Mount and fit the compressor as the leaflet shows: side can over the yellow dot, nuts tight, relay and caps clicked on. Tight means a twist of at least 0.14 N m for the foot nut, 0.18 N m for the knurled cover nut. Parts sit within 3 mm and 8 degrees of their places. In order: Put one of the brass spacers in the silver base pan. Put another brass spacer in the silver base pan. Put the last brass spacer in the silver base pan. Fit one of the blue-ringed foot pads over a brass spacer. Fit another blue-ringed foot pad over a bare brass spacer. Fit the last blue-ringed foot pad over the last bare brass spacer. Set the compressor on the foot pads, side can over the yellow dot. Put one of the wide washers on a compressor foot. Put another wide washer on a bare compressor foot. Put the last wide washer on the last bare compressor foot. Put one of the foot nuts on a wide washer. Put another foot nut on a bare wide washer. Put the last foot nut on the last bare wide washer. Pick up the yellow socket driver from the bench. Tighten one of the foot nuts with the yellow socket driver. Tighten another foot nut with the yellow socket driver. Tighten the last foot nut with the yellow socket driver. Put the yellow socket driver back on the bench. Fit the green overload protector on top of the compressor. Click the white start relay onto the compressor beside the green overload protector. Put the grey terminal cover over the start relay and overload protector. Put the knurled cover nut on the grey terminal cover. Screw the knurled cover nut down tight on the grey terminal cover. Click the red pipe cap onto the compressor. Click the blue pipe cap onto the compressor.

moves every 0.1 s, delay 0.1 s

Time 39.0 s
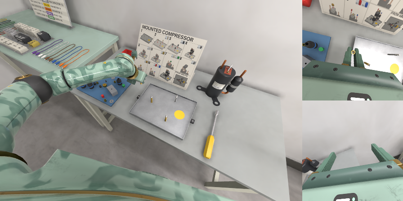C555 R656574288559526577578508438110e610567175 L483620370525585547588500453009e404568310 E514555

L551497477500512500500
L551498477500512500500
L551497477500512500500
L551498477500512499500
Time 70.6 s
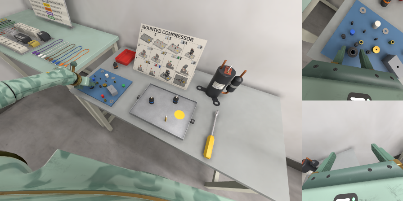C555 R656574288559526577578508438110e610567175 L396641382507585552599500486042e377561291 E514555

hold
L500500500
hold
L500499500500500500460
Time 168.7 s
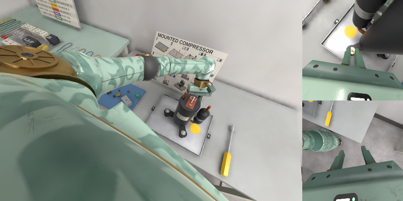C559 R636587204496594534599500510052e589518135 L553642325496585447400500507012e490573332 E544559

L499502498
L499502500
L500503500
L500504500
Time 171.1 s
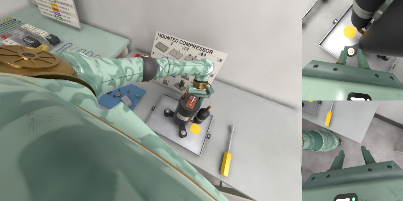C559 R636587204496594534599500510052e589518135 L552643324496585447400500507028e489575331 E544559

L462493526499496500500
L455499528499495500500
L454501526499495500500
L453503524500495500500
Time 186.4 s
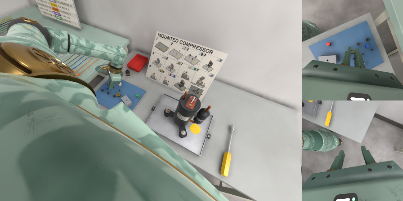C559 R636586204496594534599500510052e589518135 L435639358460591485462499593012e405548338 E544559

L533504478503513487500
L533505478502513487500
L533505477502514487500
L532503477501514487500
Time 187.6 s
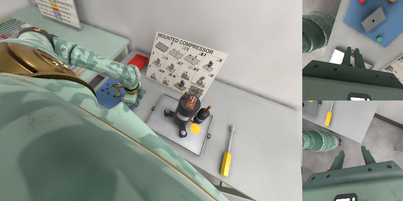C559 R636586204496594534599500510052e589518135 L477638328505600496526502597012e407555337 E544559

L530485473496518494500
L530483473495518495500
L529482473495518497500
L529481473496518498500
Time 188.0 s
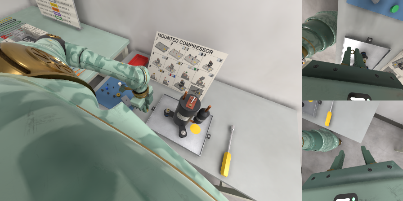C559 R636587204496594534599500510052e589518135 L490632317512599488550505586012e414562339 E544559

L529481472496518499500
L530481472497518500500
L531482472499518501500
L532484473501518503500
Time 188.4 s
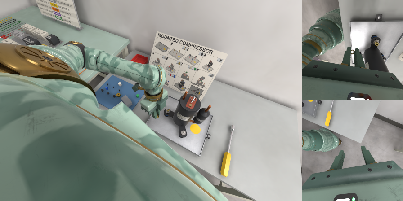C559 R636587204496594534599500510052e589518135 L501625307510598480569508572012e430570342 E544559

L532488475504517504500
L532491477508516505500
L530495481511513506500
L527499485514510506500
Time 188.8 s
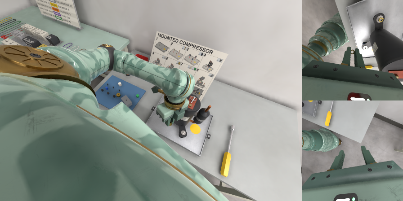C559 R636587204496594534599500510052e589518135 L516619295499599484586509550012e457573344 E544559

L522504490516506505500
L519507494517503505500
L516509496518502505500
L515511497518501505500
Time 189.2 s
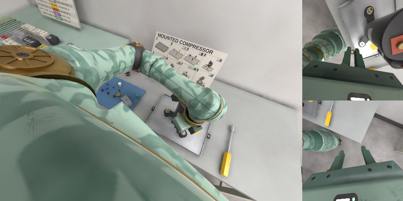C559 R636587204496594534599500510052e589518135 L525620290490599503590508543012e482568339 E544559

L515514498518500505500e541493475
L515517499518500505500e537497471
L515525500518500505500e531505468
L514532501516500504500
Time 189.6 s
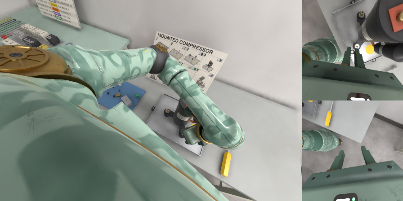C559 R636587204496594534599500510052e589518135 L532625289482594529590504544012e500564329 E544559

L509534502511500502500
L505530503505501501500
L501518502501501500500
L499507500
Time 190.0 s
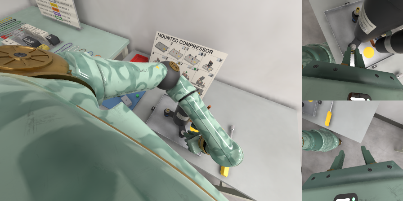C559 R636587204496594534599500510052e589518135 L537639290476585548590500544012e506571318 E544559

hold
hold
L498501505
L497502510
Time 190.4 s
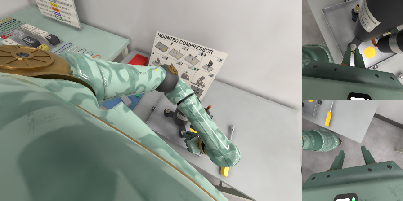C559 R636586204496594534599500510052e589518135 L537641290477585548590500543012e505572317 E544559

L496502512
L496502510
L497502506
L499502502
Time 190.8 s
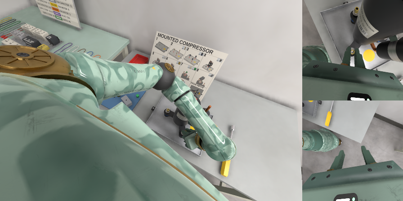C559 R636586204496594534599500510052e589518134 L535642295477585548590500544012e503573320 E544559

L500502500
L500502500
L500503500
L500505500
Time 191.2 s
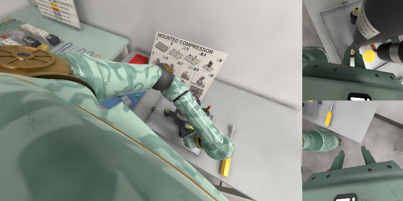C559 R636586204496594534599500510052e589518135 L535643295477585548590500543012e502574320 E544559

L500506500
L500505499
L499503499
hold
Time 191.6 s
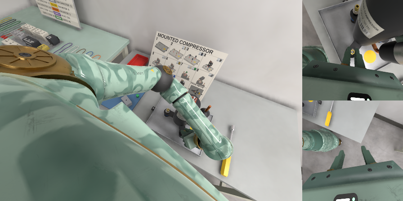C559 R636586204496594534599500510052e589518135 L535645295477585548590500544012e502575319 E544559

hold
R495499507500493500500 L499501499500500500516
R489499513500486500503 L499499499
R486504516499481500500 L499488500e501494504
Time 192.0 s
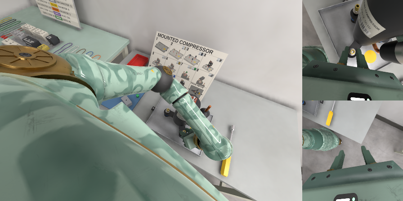C559 R635586205495594534599500514052e589519135 L535646295477585548590500544024e502575319 E544559

R486509517499481500500 L498475500e504484510
R486512517500481500500 L495463497498499499500e507472516
R486513516500481500500 L491455494496497498500e507464520
R486513516499480500500 L490449493492495496500e501461523
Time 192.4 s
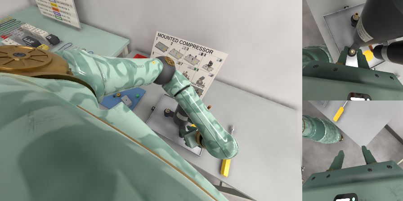C559 R629590213486594530590500543055e594524138 L534634294478586546590499544028e503569323 E544559

R486514517499480500500 L491448492489494495500e494463525
R487514517500481500500 L492450494487493493500e487469526
R486514516500481500500 L491454498486494492500e478476528
R486514516500481500500 L485459510487497493500e465483532
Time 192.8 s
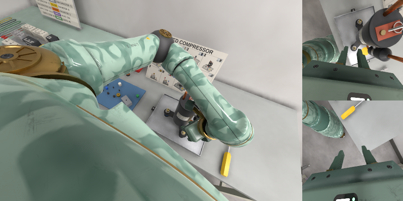C559 R623597220478595524574500567055e599533143 L531613291484594530586498551028e501554333 E544559

R487514517499480500500 L479465524488500494500e450489535
R487514517499481500500 L475475536491503495500e440497532
R487514516500481499500 L473483542493506497500e436503525
R487514515500481499500 L472490544496508499500
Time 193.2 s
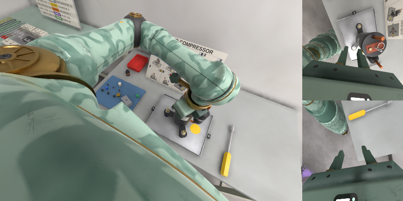C559 R618603226473595516553500585055e604542150 L522600302493599515587498550028e482550347 E544559

R487514515500480500500 L472494545497509500500
R487514516500481500500 L472496547498509500500
R487515516500481499500 L472497548499509500500
R487514516500481499500 L470497546500509500500
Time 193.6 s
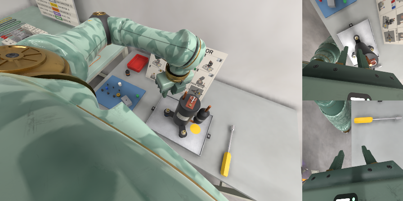C559 R612609233470595508527500596055e606550158 L511598321496599511592500539028e455551353 E544559

R488514515499480499500 L469496545501509501500e447498494
R488514515500480500500 L468494544502508501500e451496491
R488514516500481500500 L467493543503507501500
R488515516500481499500 L464491542504507501500
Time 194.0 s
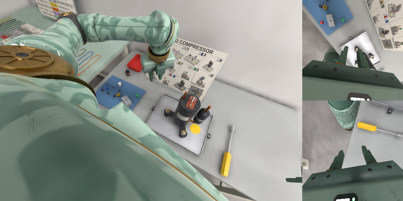C559 R607615240470595499498500600055e608558168 L497596340497599512596500527028e432551350 E544559

R488514516500481499500 L463489540504506501500
R488514515500481500500 L462487538505505501500
R489514515500481500500 L461486536506505501500
R488515515501481499500 L459485534507504502500
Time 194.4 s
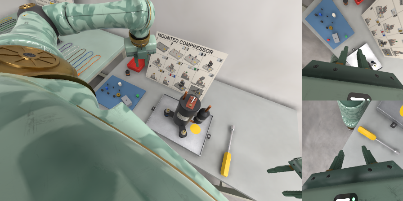C559 R603620246472596492474500596055e609565178 L484592355497598518598500519028e414543344 E544559

R488514516501480499500 L458485532507504502500
R488514516500480500500 L457486532507503501500
R489514517500481500500 L459490531508503500500
R489514516501481499500 L466499524507503500500
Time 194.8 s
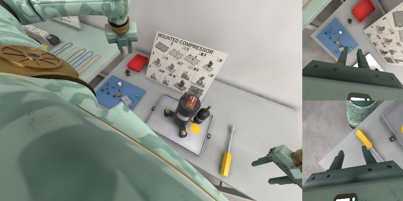C559 R598627253476596485447500585055e607570188 L466586369496596527599500514028e399531335 E544559

R489514516501481499500 L476507515504502501500
R489516516501481500500 L487506508
R489517517501481500500 L496502503501500500500
R490520517501480499500 L500500500
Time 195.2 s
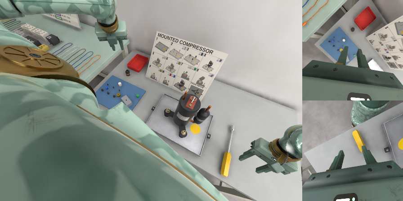C559 R593634260482596479424500565055e604576198 L455587377496594534599500511028e393524328 E544559

R490522516501481499500
R492526513500485500500
R495526510500490500500
R498517505501494500500
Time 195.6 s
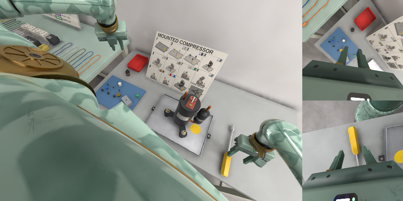C559 R589644267488596476410500544055e598582207 L455587377496594534599500511028e393523328 E544559

R499506501
hold
hold
R500512502500506499500
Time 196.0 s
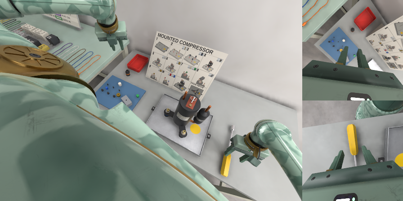C559 R589647268489597476409500541055e596584208 L456587377496594534599500511028e393524328 E544559

R500524503500510499500
R500528502500507500500
R500525500
R499519500
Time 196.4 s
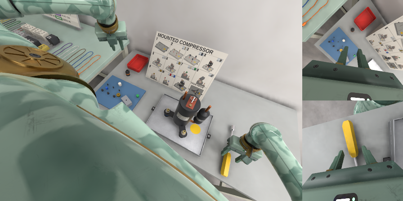C559 R589656269487596477413500549055e592587210 L456587377496594534599500511028e393524328 E544559

R499512499
R500505500
hold
hold
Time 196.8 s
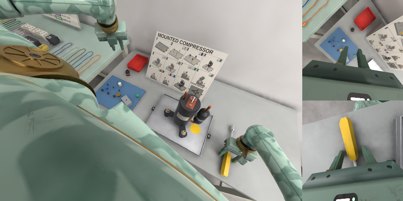C559 R589661269487597477413500549055e590589211 L456587377496594534599500511028e393524328 E544559

R500499500500500500460
R500500499500500500460
R500500499500500500460
R500500499500500500468
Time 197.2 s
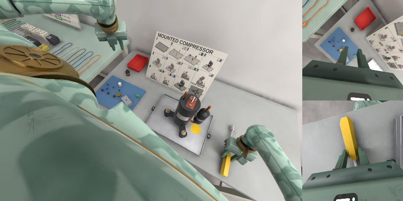C559 R589661269487597477413500549032e590589211 L456587377496594534599500511028e393524328 E544559

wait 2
R500498500
R500489500
R500478500
R500471501e509493495
R500469500e509492496
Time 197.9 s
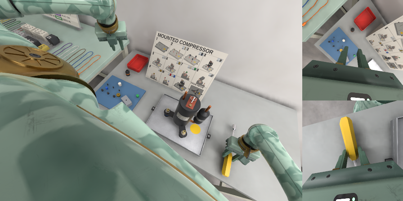C559 R589656269488597478413500549032e592587210 L456587377496594534599500511028e393524328 E544559

R500470501
R500474500
R499485500
hold
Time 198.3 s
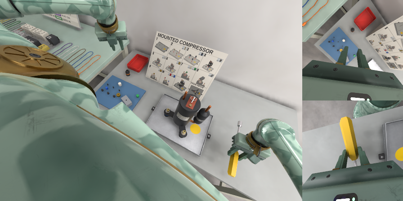C559 R589645269488597478413500549032e596584208 L456587377496594534599500511028e393524328 E544559

hold
R498491501499506502500
R495484502498512505500
R493483502498516507500
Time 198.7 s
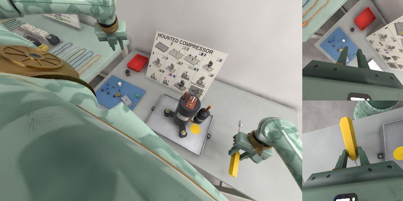C559 R588642269486596477414499552032e597582209 L456587377496594534599500511028e393524328 E544559

R490487502497517508500 L502500498499500500500
R489488501498517508500 L512501491496499499500
R489489501499517508500 L524501482493498499518
R490490501499517508500 L536502473490496498500
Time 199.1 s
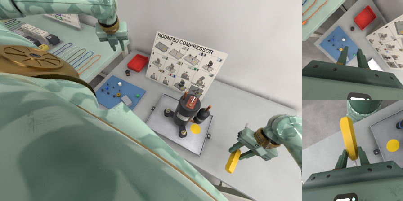C559 R585636270470593479429493570032e600579208 L458587376497595532599500511028e394525329 E544559

R490491501499517509500 L543502468488496498500
R489491502500517509500 L545502466487496498500
R489491502500516509500e499504487 L545502466487496497500
R489490502501516509500 L545501465488496497500e538524522
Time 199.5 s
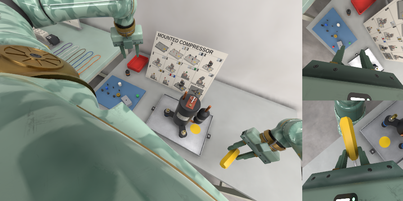C559 R580632270454588488450486586032e601579204 L474588363498599516599499517046e404537339 E544559

R490490502501516509500 L545499465489496497500
R491489502501516510500 L544496464490496498500
R492489502501516510500 L542495463491495498500
R492489502501516511500 L541493462492495498500
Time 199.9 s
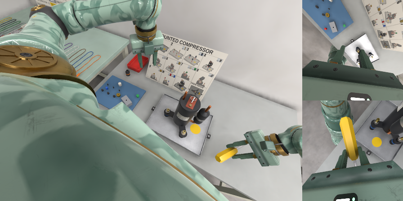C559 R576628271441581501474480594032e600580198 L493588348502600500597498523046e421546348 E544559

R492488502501516511500 L539491461493496498500
R492488502501515511500 L538489461495496498500
R493487502502515511500 L537487460496495499500
R493487502503515512500 L536487460498495500500
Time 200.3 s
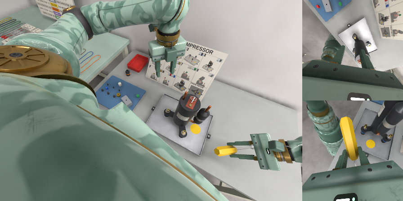C559 R573624272431571517500477597032e600581191 L510585332504599491595499530046e440547353 E544559

R494487502503514512500 L536487461499496500500
R494486502503514512500 L536487461499496500500
R495486503504514513500e490508481 L537488462499495500500e553491494
R495486503505514513500 L537489462501495500500e554491490
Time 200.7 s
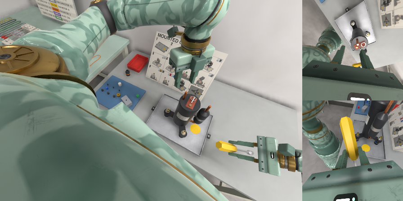C559 R571618273426557534524475594032e598583183 L526579316504599489593500536046e461543354 E544559

R496487503505514512500 L538491463502496500500
R496487503505514512500 L539491463502496500500
R496488503505514512500 L539492463502495501500
R496489503505514511500 L539493464503495501500e551486471
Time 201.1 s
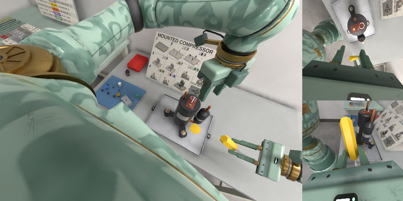C559 R569612275426540553547475585032e593586175 L542575300504600491591500542046e484537348 E544559

R496489503506514511500 L540494464504496501500e548488467
R497490503506514511500 L539496465504496501500e544489464
R497491503506515511500 L538498466503496501500
R497492503506515510500 L531504472502497500500
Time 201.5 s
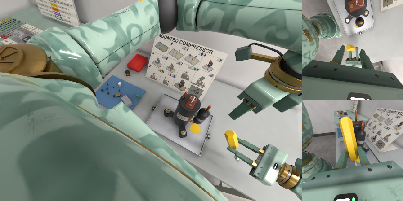C559 R568608276433524570567479571032e586589167 L558573285501600497588501548046e505531334 E544559

R497492504507515509500 L523507480502497500500
R497492504507515509500 L512505490
R497493504507515509500
R497494504507515509500
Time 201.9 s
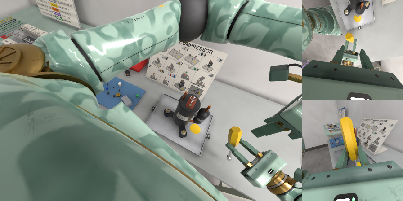C559 R568605277448508585583483553032e575594161 L568575276499600500586501552046e515529323 E544559

R498494504508515509500 L499500501
R499494503508515508500e455516499
R499495502508515508500e451515501
R499495502509516507500e450513504
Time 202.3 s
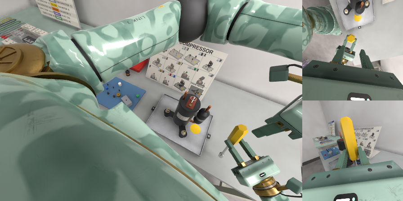C559 R568603278468493594594490532032e559600159 L569575276500600500586500552046e515530323 E544559

R499495502509516506500e449511508
R500496501509515506500
R501498500509513505500
R501499500506509503500
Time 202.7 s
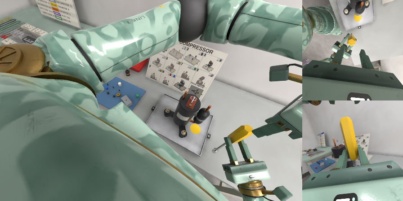C559 R568601278491479597600497509032e538604161 L569575276500600500586500552046e515530323 E544559

hold
R500499500
hold
L499501500
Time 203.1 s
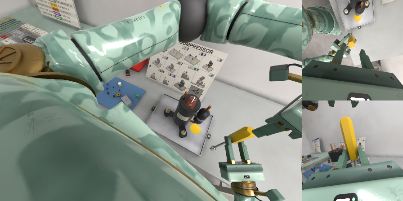C559 R568602278499474597600500501032e530605164 L569575276500600500586500552046e515530323 E544559

L497509501
L495518502
L495524502500501499500
L496527500
